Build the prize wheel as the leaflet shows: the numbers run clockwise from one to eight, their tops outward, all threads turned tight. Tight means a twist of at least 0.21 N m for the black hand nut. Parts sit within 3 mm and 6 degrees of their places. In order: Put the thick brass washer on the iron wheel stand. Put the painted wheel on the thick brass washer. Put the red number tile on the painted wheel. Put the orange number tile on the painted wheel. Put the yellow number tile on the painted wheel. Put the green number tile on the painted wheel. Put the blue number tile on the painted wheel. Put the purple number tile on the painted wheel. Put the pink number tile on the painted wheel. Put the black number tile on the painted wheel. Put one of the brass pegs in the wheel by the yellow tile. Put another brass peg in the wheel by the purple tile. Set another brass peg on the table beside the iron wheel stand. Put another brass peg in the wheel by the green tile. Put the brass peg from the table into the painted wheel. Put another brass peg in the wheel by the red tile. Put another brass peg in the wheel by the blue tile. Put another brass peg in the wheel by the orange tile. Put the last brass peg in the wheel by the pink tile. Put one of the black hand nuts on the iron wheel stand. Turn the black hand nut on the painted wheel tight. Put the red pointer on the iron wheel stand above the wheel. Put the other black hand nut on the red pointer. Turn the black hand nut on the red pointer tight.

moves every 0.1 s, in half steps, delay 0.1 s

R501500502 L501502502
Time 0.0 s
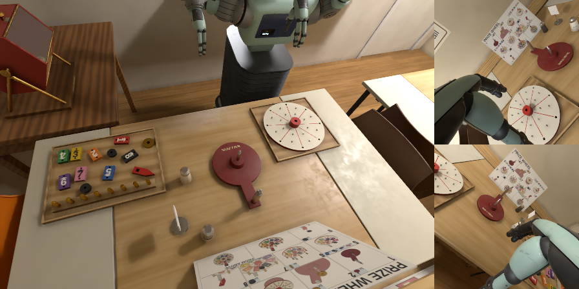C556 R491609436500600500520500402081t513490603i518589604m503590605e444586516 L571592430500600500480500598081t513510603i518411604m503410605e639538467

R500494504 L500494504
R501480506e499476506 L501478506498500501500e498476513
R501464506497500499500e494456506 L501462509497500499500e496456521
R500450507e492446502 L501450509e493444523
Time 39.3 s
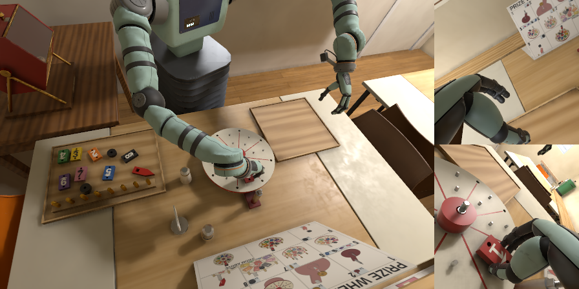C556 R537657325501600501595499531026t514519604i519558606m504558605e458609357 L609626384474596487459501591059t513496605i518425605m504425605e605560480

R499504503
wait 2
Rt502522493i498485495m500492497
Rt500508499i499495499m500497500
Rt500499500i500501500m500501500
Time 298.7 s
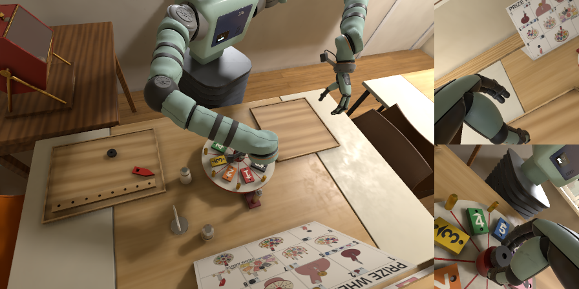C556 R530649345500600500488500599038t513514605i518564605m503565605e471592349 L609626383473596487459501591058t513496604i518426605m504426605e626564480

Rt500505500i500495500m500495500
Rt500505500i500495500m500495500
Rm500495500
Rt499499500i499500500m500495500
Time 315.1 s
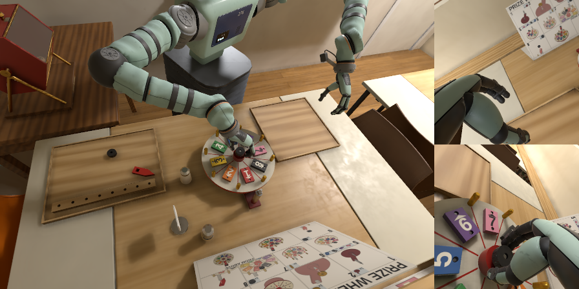C556 R531650346498600500597502476039t513513605i518565605m504565605e440580357 L609626383473596487459501591058t513496604i518426605m504426605e626564480

R500500500502406499500e522538486
R499500503503398498500
R499500503503392498500
R499500503502388499500
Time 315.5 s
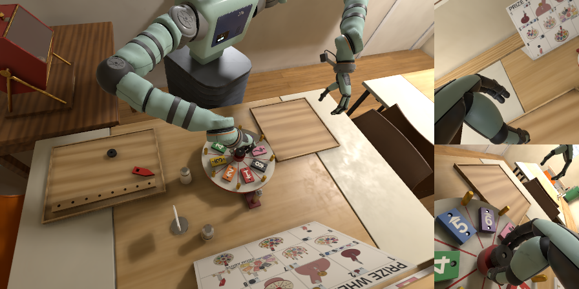C556 R530650345499600499589501545039t513513605i518565605m504565605e445587355 L609627383474596487459501591058t513496604i518426605m504426605e626564480

R499500503500386500500
R501500502501386502500e597520482
R500500500501388502500
R500500500499418503500
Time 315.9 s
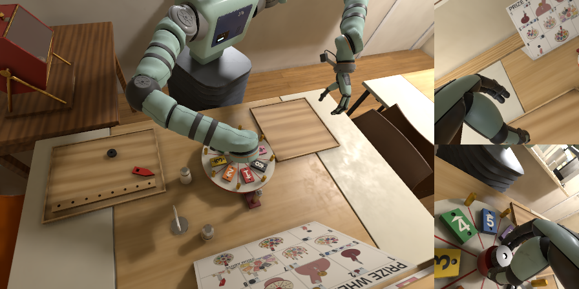C556 R530650345501600500526500597039t513513605i518565605m504565605e462594350 L609626383474596487459501591058t513496604i518426605m504426605e626564480

R501500502499462503500
R499500503
hold
Rt500502500m500499500
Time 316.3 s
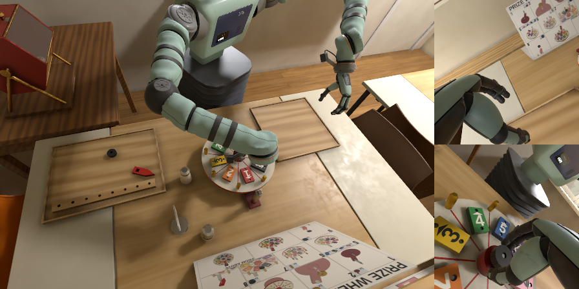C556 R530650345500600500488500599039t513513605i518565605m504565605e471595350 L609626383473596487459501591058t513496604i518426605m504426605e626564480

Rt500506500i500495500m500495500
hold
Rt500505500m500495500
Rt500505500i500495500m500495500
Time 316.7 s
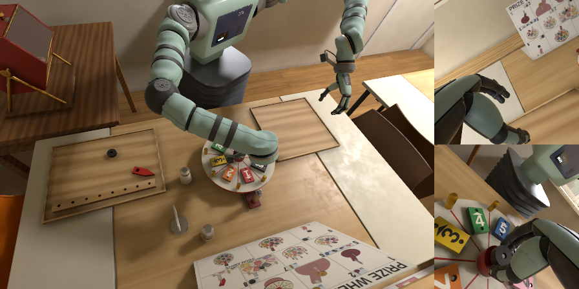C556 R530650345500600500488500599030t513518605i518561605m504561605e471595350 L609626383473596487459501591058t513496604i518426605m504426605e626564480

Rt500504500m500495500
Rt499500500i499500500m500499500
Rt500506498i500497499m500498499
Rt501513496i500493498m500496498
Rt501517495i500490497m500494497
Rt501515496m500494498
R499500503500514500500t501515496i499490498
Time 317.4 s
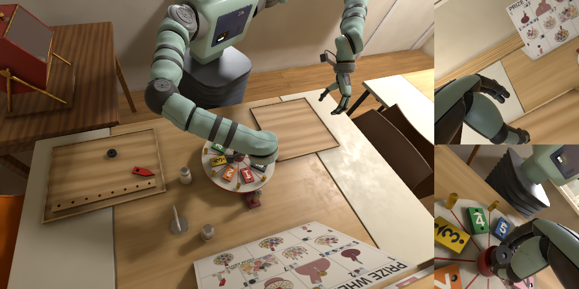C556 R530650345500600500488500599024t513522604i518558605m504558605e471595350 L609626383473596487459501591058t513496604i518426605m504426605e626564480

R498500504500534500500m500494498
R498500504499560498500i499491498
R498500504499584498500
R498500504500596500500
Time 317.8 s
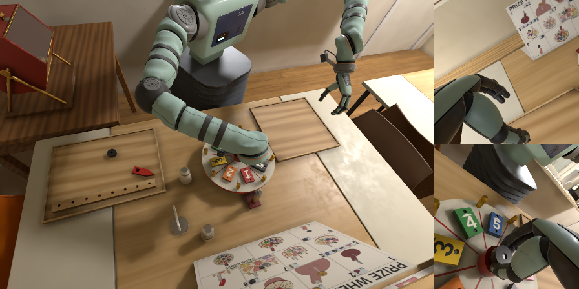C556 R530650345500600500522500597024t513521604i518558605m503558605e465594350 L609626383473596487459501591058t513496604i518426605m504426605e626564480

R499500503500598500500e425472516
R499502503500598500500
R499502503499600498500
R501502502499600498500
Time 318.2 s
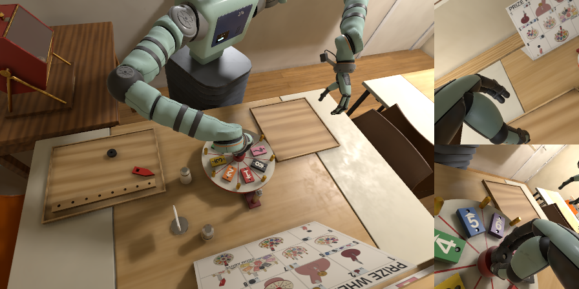C556 R530650346499600500582501557024t512522604i518558605m503558605e449589353 L609626383473596487459501591058t513496604i518426605m504426605e626564480

R498502501499598498500
R499502503499596498500
R499502503500590500500
R501500502501574497500
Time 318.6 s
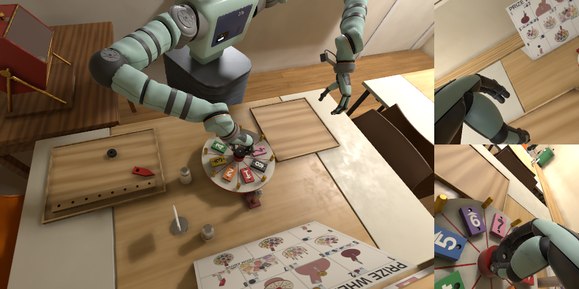C556 R530650346499600500599501487024t512522604i518558605m503558605e440582357 L609626383473596487459501591058t513496604i518426605m504426605e626564480

R501500502498540497500
hold
R500500500
hold
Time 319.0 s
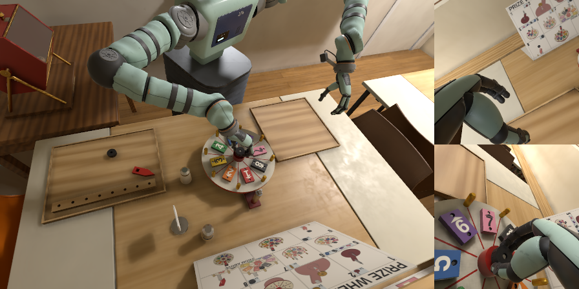C556 R531650346500600500593500462024t512522604i518558605m503558605e440581358 L609626383473596487459501591058t513496604i518426605m504426605e626564480

R500500500500506500500t503521493i499487496m501492497
R500500500500522500500t503527490i499483495m501490497
R502500499500540500500t503528489i499483494
R502502499500558500500i499482494m500489497
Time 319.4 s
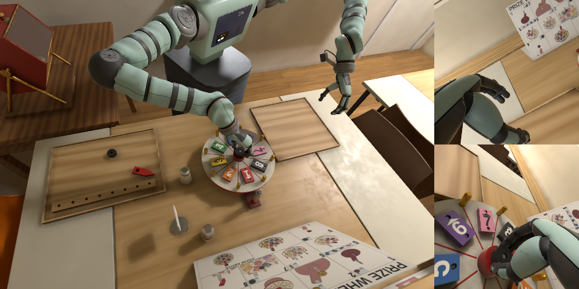C556 R531650346500600501588500452023t513522604i518557605m504558605e440582357 L609626383473596487459501591058t513496604i518426605m504426605e626564480

R500502500500570500500i499483494
R499500498498574501500t506529488e541518482
R499500498498564501500
R499500498497536499500
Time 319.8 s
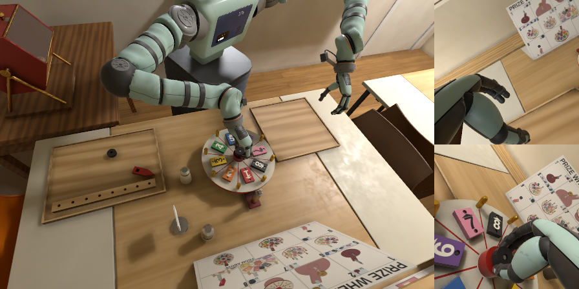C556 R531650346500600501554501416023t508522604i519556605m504558606e446586354 L609626383473596487459501591058t513496604i518426605m504426605e626564480

hold
Rt511529488i498485495m500488495
hold
R496500498500512500500t512529488
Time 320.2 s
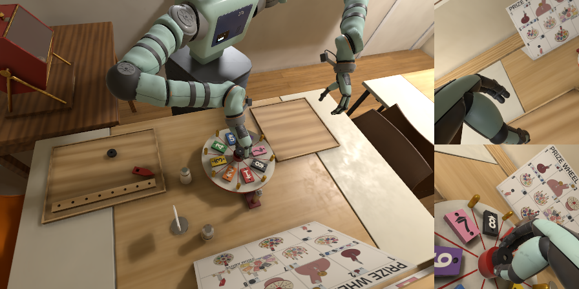C556 R531650346500600500546500411023t508522604i519556605m504559606e449587353 L609626383473596487459501591058t513496604i518426605m504426605e626564480

R496500498500536500500
R496500498500546500500
R497500499500530500500t513530488m500489496
hold
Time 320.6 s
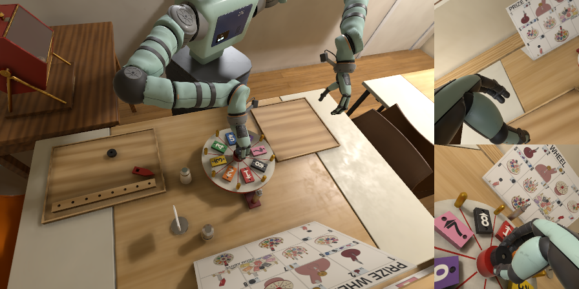C556 R531650345500600500525500403022t508522604i518556605m503556605e453589352 L609626383474596487459501591058t513496604i518426605m504426605e626564480

hold
R500502500501514502500
R500502500500524500500t515530488i498484494m500492497
R501500502500516500500
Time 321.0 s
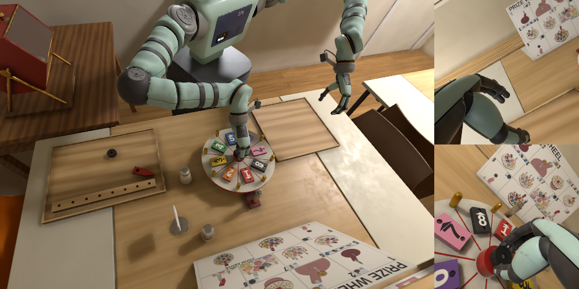C556 R531650345500600500517500402022t507522604i518556605m503556604e455589351 L609626383474596487459501591058t513496604i518426605m504426605e626564480

hold
Rt517530487
hold
Rt512523492i499488496m501494498
R500500500502504499500t505508499i500496499m500498500
Rt500499500i500501500m500501500
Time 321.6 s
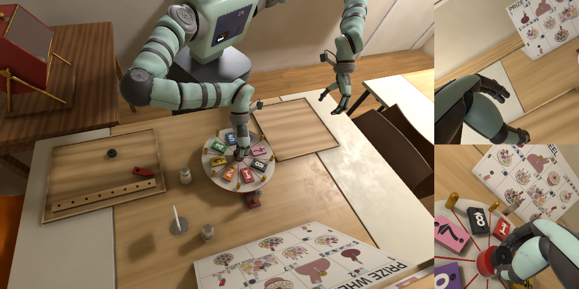C556 R531650345500600500514500401022t507522604i518556605m503556605e457590351 L609626383473596487459501591058t513496604i518426605m504426605e626564480

Rt501499500
R501502502t501499500i500502500m500502500
Rt502499500i500503500m500503500
Rt503494500i500506500m500506500
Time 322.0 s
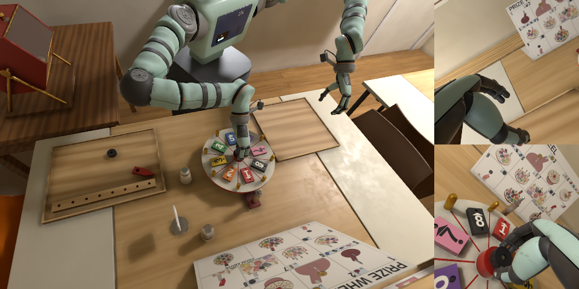C556 R531650345500600500512500401026t505519604i518558605m503557605e457589351 L609626383473596487459501591058t513496604i518426605m504426605e626564480

Rt506490500i500509500m500509500
Rt506491500i500507500
Rt504496500m501504500
Rt502500500
